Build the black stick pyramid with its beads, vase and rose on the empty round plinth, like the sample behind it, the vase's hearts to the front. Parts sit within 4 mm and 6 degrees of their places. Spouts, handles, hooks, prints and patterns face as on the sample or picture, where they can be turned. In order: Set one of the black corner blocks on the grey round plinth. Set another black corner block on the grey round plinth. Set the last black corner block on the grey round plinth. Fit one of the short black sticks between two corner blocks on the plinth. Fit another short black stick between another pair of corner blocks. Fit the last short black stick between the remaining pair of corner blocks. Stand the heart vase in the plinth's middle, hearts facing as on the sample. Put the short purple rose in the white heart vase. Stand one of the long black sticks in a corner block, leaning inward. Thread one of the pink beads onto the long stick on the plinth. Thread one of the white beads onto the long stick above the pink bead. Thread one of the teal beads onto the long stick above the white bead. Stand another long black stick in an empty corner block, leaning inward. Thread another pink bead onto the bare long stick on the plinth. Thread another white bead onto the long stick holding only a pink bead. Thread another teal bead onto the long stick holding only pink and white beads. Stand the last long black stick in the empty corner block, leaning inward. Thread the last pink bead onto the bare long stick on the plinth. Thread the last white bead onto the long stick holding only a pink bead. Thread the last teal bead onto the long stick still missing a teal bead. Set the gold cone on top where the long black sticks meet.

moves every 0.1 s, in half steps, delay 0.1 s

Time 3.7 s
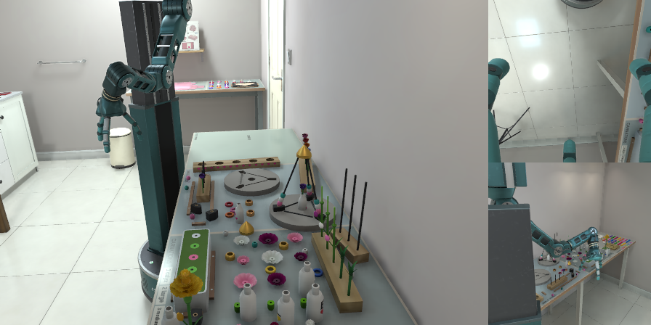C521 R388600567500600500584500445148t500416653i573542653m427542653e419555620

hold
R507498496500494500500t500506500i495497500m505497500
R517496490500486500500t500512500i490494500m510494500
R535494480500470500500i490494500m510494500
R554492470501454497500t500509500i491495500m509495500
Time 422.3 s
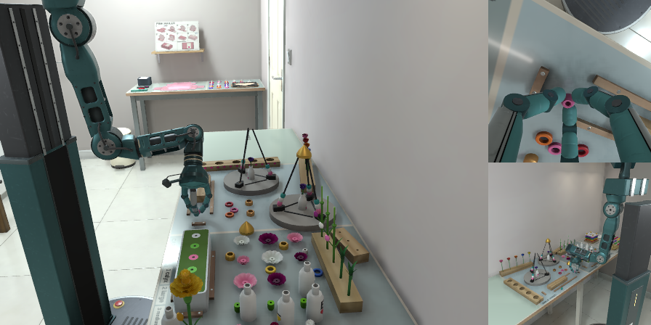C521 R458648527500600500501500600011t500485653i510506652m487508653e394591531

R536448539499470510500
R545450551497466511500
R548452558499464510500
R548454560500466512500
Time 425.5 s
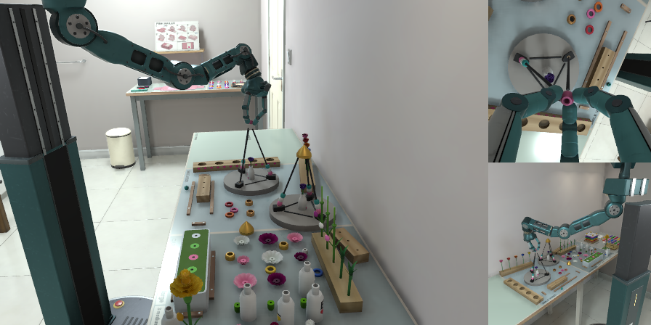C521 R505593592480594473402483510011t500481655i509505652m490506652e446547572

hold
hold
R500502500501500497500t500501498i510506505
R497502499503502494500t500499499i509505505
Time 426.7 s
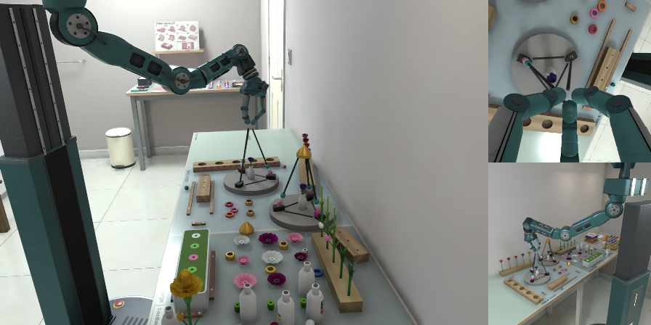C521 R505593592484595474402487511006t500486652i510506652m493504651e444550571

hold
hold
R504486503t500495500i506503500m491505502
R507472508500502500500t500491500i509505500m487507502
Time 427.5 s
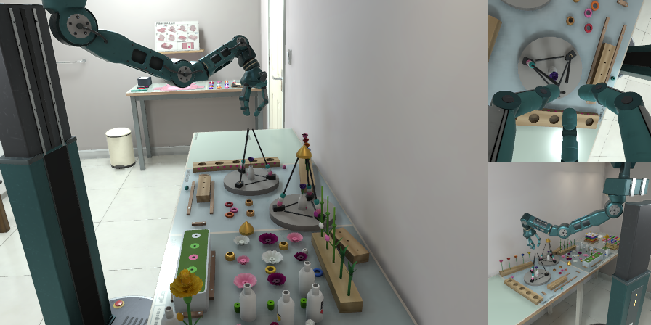C521 R506584593485595474403491523027t500477652i519511652m481511652e446545574

R498466501497522495500
R500478500498512497500
R500490500497506499500
hold
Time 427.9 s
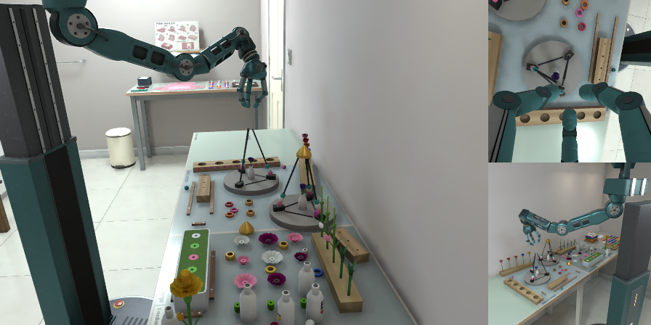C521 R506577593485595474407495536028t500477652i519511652m480511653e447540576

R500500500500500500500
hold
hold
B499500501
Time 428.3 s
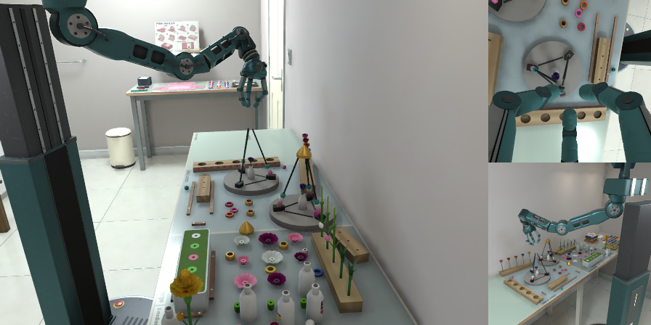C521 R506577593484595474407495537028t500477652i519511652m480511653e447539576

B495500507
B487500519
B477499533
R491496505 B468499546
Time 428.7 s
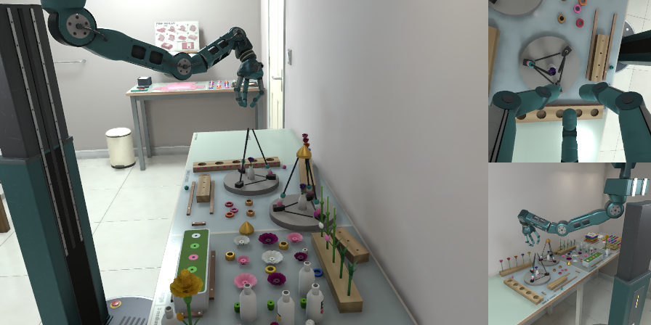C521 R501577598485595474406494533028t500477652i519511652m480511653e444539579

B461498556
R490496503 B455497564
B451497570
B449497572
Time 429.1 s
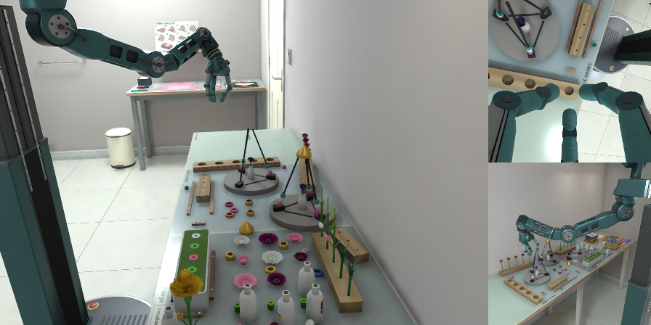C521 R468577625490595471401495516028t500477652i519511652m480511653e419539593

B448496574
R499498498 B449496574
R497498499 B452497567
B457497560
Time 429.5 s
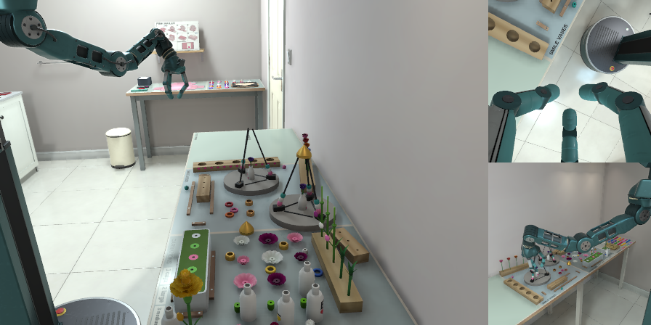C521 R422577647497595470400495493028t500477652i519511652m480511653e382539606

B463498552
R508502498 B471498541
R510502497 B479499529
B488499516
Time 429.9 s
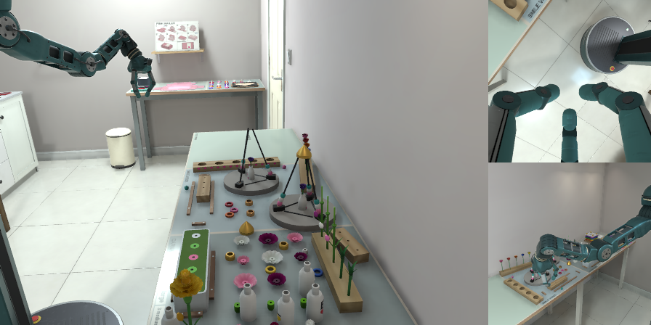C521 R389577656502595470402495479028t500477652i519511652m480511653e353539610

R509502500 B498499506
B508499505
B518499511
B527500519
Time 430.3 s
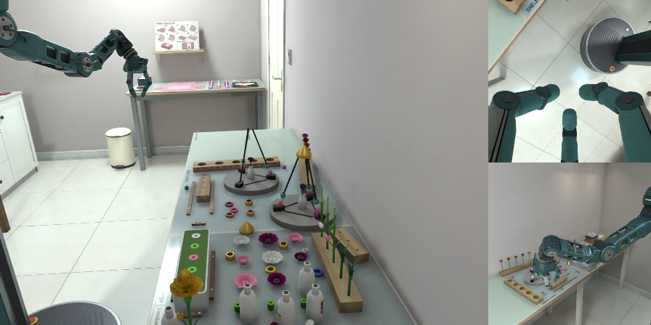C521 R388576657502595470403495477028t500477652i519511652m480511653e349540610

B536500526
B543501530
R502502503 B550501534
B556502537
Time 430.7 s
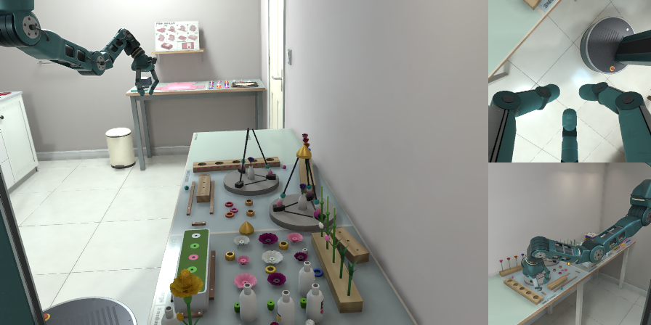C521 R394577670504595470405495470028t500477652i519511652m480511653e358540619

R501502502 B562502539
B566503541
B568503542
B568503542
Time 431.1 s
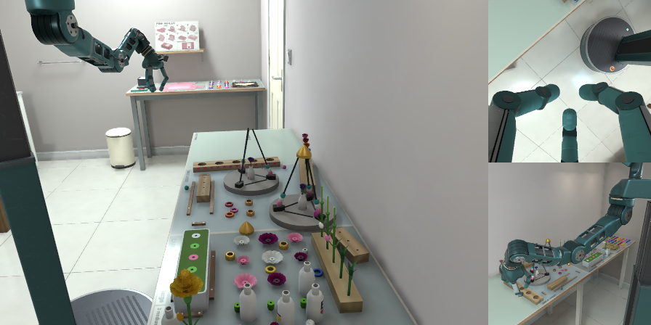C521 R401577691507595471409495459028t500477652i519511652m480511653e371540636

B568503541
B567503541
B564503538
B560503535
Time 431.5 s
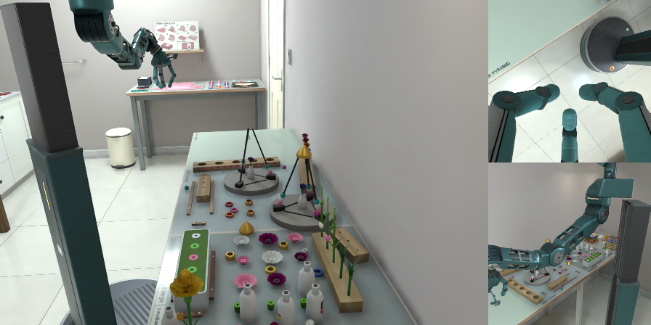C521 R407577715511595472414495448028t500477652i519511652m480511653e384540656

B555502531
B548502526
B541502522
B533501518
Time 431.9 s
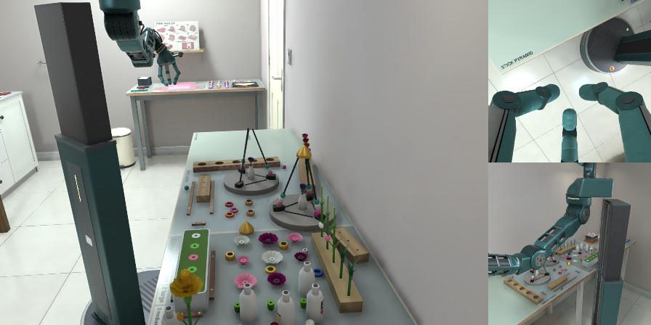C521 R410577734513595473420494441028t500477652i519511652m480511653e392540674

R500498496 B524501512
B514501507
hold
R495496496
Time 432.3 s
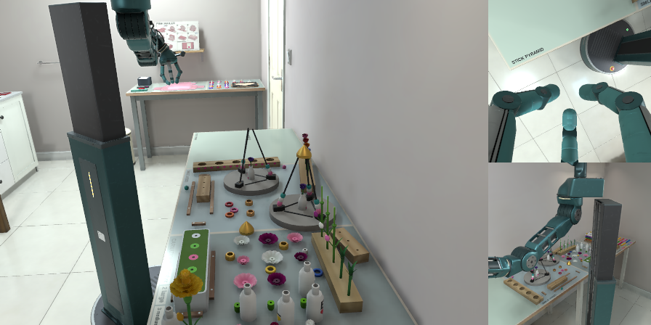C521 R411577742514595473422494438028t500477652i519511652m480511653e396540682

hold
hold
hold
R504502503
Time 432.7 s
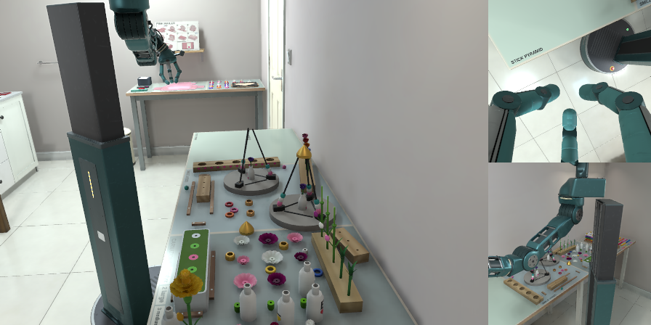C521 R410577740515595474422495438028t500477652i519511652m480511653e396539682

hold
hold
hold
hold
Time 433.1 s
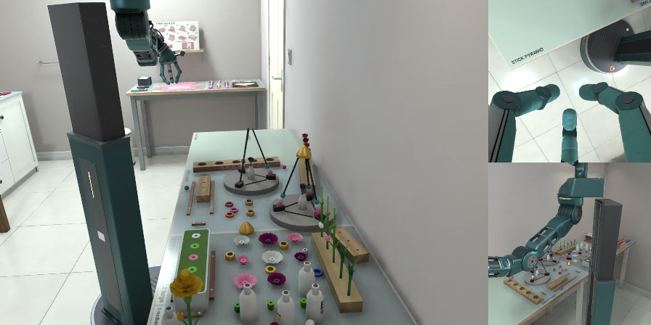C521 R411577741514595474422495438028t500477652i519511652m480511653e396540682

R515504494500504500500
R533510486500510500500
R560518473498520501500
R581524461497526499500
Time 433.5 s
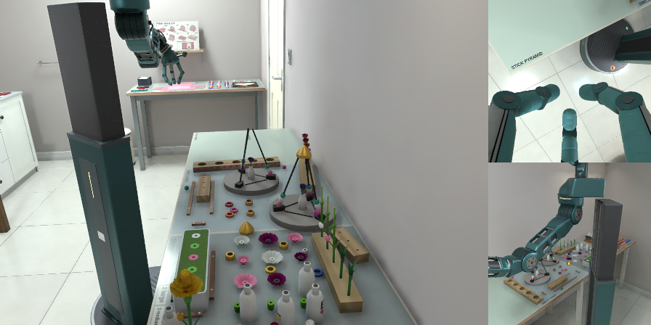C521 R415578739513595473419495442028t500477652i519511652m480511653e398542681

R591526454499528498500
R593526450499530498500
R592526448499530498500
R591526446499530498500
